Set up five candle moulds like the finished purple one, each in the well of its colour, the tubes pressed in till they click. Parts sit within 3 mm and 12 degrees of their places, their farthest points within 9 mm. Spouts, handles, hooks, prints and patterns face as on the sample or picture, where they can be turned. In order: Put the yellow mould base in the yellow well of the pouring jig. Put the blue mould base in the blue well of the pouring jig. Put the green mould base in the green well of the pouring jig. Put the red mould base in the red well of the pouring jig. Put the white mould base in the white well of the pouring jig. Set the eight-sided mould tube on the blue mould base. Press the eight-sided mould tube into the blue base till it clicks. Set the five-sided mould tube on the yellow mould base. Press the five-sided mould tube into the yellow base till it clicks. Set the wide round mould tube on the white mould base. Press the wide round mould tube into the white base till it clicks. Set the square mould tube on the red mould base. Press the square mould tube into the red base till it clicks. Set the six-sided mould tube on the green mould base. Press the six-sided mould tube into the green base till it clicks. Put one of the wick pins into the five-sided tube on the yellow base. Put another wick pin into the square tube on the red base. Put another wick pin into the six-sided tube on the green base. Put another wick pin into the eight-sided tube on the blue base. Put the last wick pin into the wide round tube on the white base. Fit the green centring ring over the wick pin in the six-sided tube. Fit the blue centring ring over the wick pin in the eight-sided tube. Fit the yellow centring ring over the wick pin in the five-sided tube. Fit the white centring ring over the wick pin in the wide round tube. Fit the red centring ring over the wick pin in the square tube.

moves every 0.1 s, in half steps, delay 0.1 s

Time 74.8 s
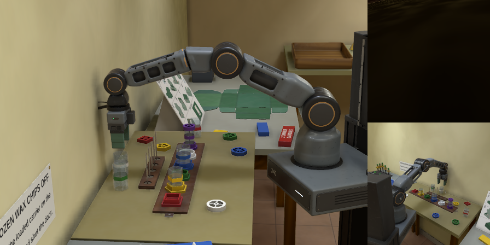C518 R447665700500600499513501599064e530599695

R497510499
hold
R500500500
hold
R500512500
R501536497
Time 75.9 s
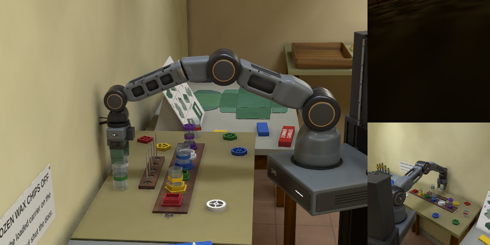C518 R446677699500600499515501599064e528603695

hold
hold
R502500499500500500460
R502500499500500500460
R500500500500500500460
hold
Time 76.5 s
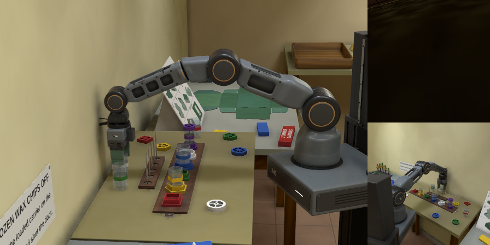C518 R446677699500600500515501599064e528603695

hold
R500500500500500500460
R500500500500500500460
R500500500500500500490
R500494500500500500490
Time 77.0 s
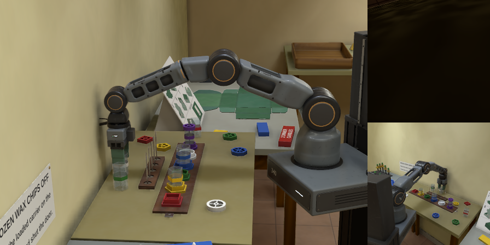C518 R446677699500600500515501599046e528603695

R500482500500500500490
R500460500
R503436501
R508414505
R517402509500498500500
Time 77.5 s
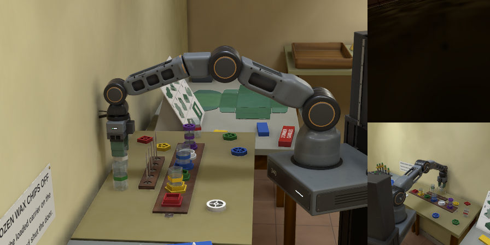C518 R447666700499600500515501599046e531598695

R531402516
R549412527
R567436537
R582468544
R593494549
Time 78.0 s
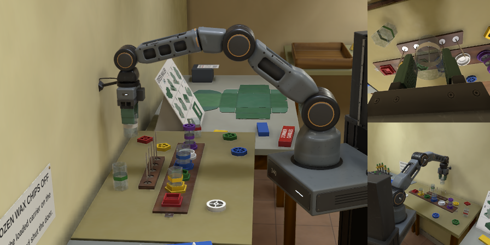C518 R459644707499600499514501599046e546579697

R595508550
R594516548
R593522549499498498500
R589534547
R582552544
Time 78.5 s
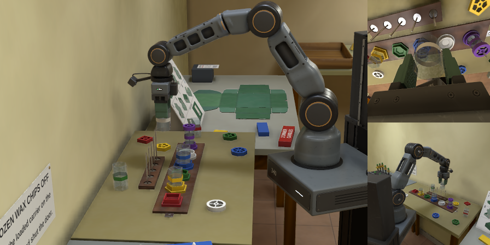C518 R483647719499600499513501599046e561568700

R565564534
R541568522
R522560513
R509544507
R503526501
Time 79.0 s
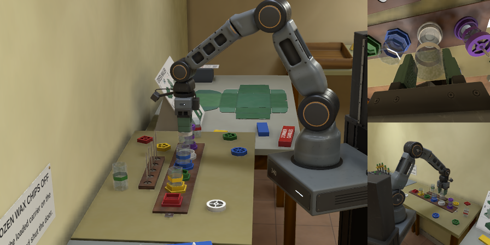C518 R498665728500600499513501599046e564567704

R500510500
hold
hold
R500510500
R500522500
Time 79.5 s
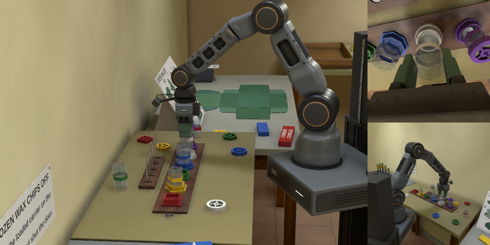C518 R498667728499600499513501599046e563568704

R500524500
R500518500501500502500
R500514500
R499510498
hold
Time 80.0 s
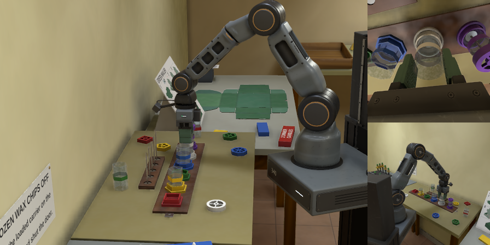C518 R498672728499600500513500599046e561569705

R500504500
hold
hold
R500504500500500500512
hold
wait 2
